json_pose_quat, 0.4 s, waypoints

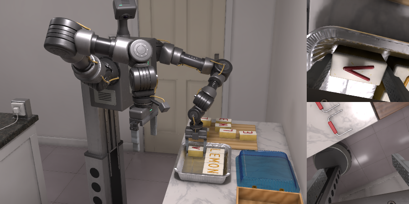R 412 -480 420, 0 0 -100, 0 -100 0, 110. L 351 173 45, 0 0 -100, 97 24 0, 80. Base. Camera 910 -1368 932, -43 83 -35, 89 45 -3
{"right": {"position": [0.412, -0.480, 0.420], "rotation": [0.000, -1.000, 0.000, 0.000], "gripper": 0.110}, "left": {"position": [0.351, 0.173, 0.045], "rotation": [0.003, -0.615, -0.789, 0.000], "gripper": 0.080}, "base": [0.000, 0.000, 0.000]}

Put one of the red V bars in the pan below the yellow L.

{"right": {"position": [0.412, -0.480, 0.419]}, "left": {"position": [0.350, 0.173, 0.041], "rotation": [0.002, -0.614, -0.789, -0.001], "gripper": 0.096}}
